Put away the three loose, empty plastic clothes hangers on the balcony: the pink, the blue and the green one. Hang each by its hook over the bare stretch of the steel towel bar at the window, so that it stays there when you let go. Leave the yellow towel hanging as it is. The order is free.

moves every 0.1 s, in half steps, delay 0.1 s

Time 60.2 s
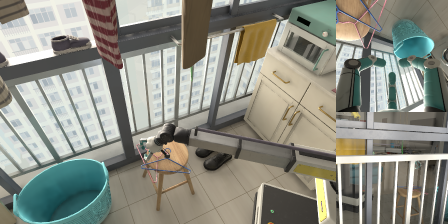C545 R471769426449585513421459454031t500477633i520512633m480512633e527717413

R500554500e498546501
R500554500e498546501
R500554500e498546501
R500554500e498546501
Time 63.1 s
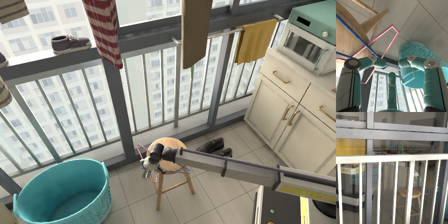C545 R470817427478597505411483457031t500477633i520512633m480512633e508757418

R500510500491500466500
R500506500492500472500
R500502500496500481500
R500500500497500490500
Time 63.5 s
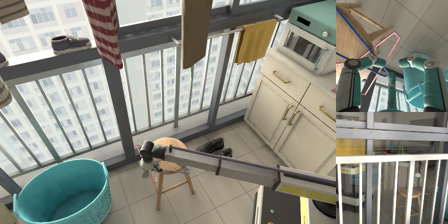C545 R471819426498600501409498458031t500477633i520512633m480512633e497757421

R502500499499500494500
hold
R500500500500500500500
hold
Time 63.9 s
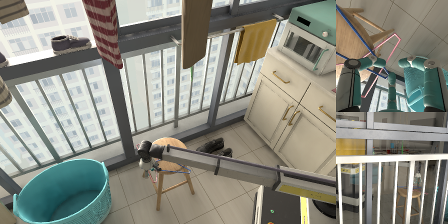C545 R471819426501600500409500458031t500477633i520512633m480512633e496757421

hold
R500504500
R500518500e498518501
R500536500e498534501
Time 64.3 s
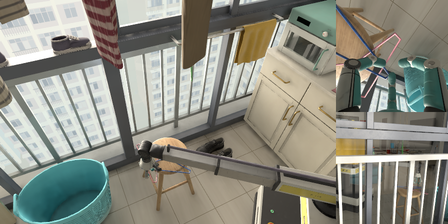C545 R471820426500600500409500458031t500477633i520512633m480512633e496759421

R498550501e498546501
R500552500e498548501
R500546500e500546500
R500532500e500532500
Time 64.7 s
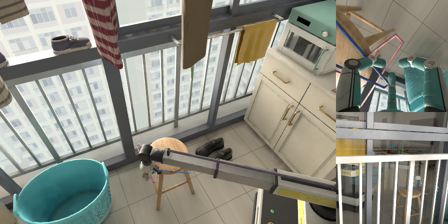C545 R471831426500600500409500458031t500477633i520512633m480512633e496769421

hold
hold
hold
hold
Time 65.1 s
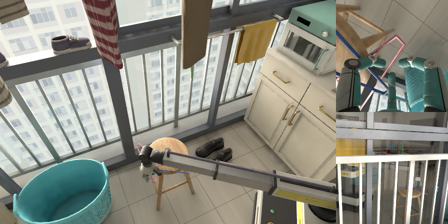C545 R471832426500600500409500458031t500477633i520512633m480512633e496770421

Rt500502500i499499500m501499500
Rt500505500i496497500m504498500
Rt500505500i495497500m504497500
Rt500504500i495497500m504497500
Rt500503500i495497500m505497500
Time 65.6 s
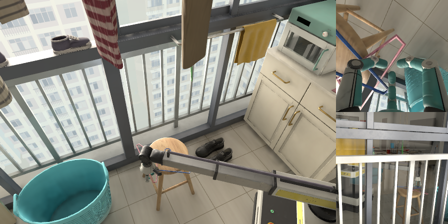C545 R471832426500600500409500458022t500482633i516509633m483509633e496770421

Rt500503500i495497500m505498500
Rt500504500i495497500m505498500
Rt500504500i495497500m505497500
Rt500504500i495497500m505497500
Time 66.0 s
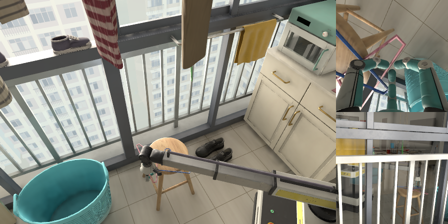C545 R471832426500600500409500458009t500486633i510506633m489506633e496770421

Rt500502500i495497500m505497500
Rt500499499i495497499m505497499
Rt500499499i495497499m505497499
Rt500505497i495496495m505497496
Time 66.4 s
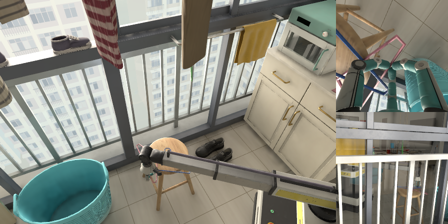C545 R471832426500600500409500458004t500486633i507504634m493504633e496770421

hold
Ri495497495
Rt500506497i494496495m505496495
Rt500506497i493495494m506495495
Rm506495494
Rt500507496i492494493m507494493
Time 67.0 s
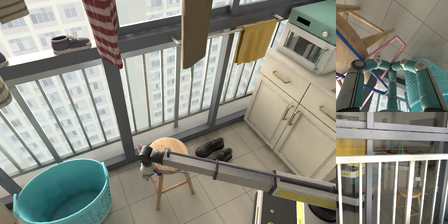C545 R471832426500600500409500458003t500487632i506505633m494505633e496770421

hold
R503500501t500508496i491493492m508494493
R509500504t500508495i490493491m509493492
R519500508
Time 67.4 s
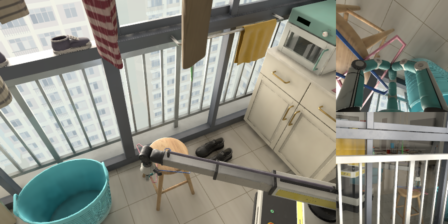C545 R472832427500600500409500458003t500488632i506505633m494505633e496770421

R526500512t500509494i489492490m510492491
R529500513
R529500513t500510494i488491489m511491490
R523500512t500511493i487491488m512491489
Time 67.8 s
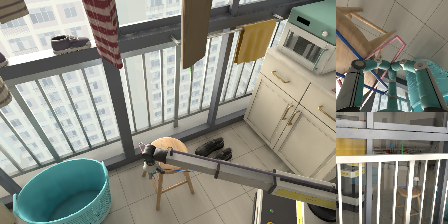C545 R478832429500600500409500458003t500488632i506505633m494505633e502770423

R517500509
R509500504i486490486m513490487
R504500502t500512492
Ri485489485m514489486
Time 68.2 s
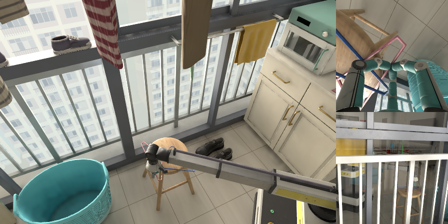C545 R480832430500600500409500458002t500488632i505505633m494506632e504770424

hold
Rt500513491i484489484m515489485
Rt500509493i489492488m510492489
Rt500499499i502499496m498499496
Rt500490500i513505499m487505499
Rt500488502i515506501m485506501
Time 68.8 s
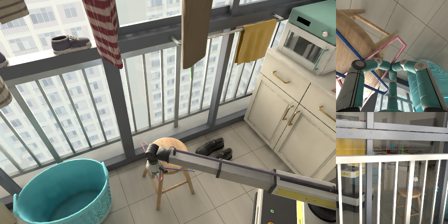C545 R480832430500600500409500458007t500486631i508506631m492506630e504770425

Rt500489502i513506502
Rt500496500
Ri502502500
hold
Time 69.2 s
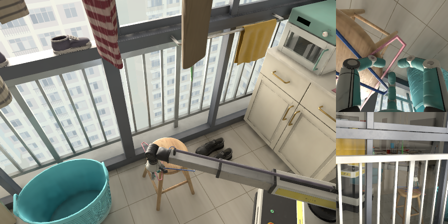C545 R480832430500600500409500458031t500476632i520512633m480512632e504770425

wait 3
R500496500
R500484500e500486500
R500468500e500470500
R500458500e500458500
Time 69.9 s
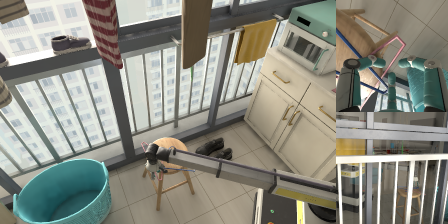C545 R480830430500600500409500458031t500476632i520512633m479512633e504767425

R500460500e500460500
R500472500e500472500
hold
hold
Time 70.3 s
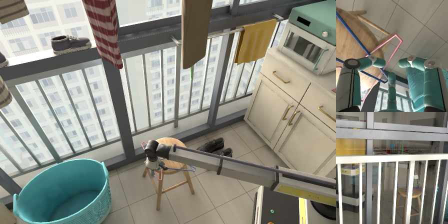C545 R480823430500600500409500458031t500476632i520512633m479512633e504761424

hold
R504502502500506500500
R506500506500512500500
R512500512500522500500
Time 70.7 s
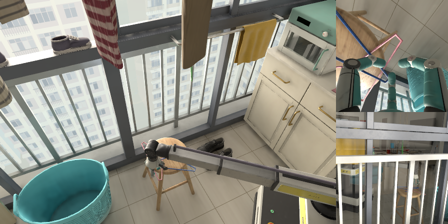C545 R480823431500600500408500460031t500476632i520512633m479512633e505761425

R515500517500530500500
R519500519501536502500
R519500519501540502500
R519498519501540502500
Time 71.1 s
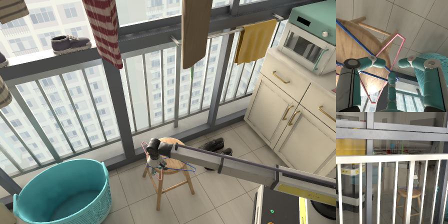C545 R483823434500600500402500481031t500476632i520512633m479512633e508761428

R518500522500540500500
R520500521500540500500
R520500521501540502500
R519500519501538502500
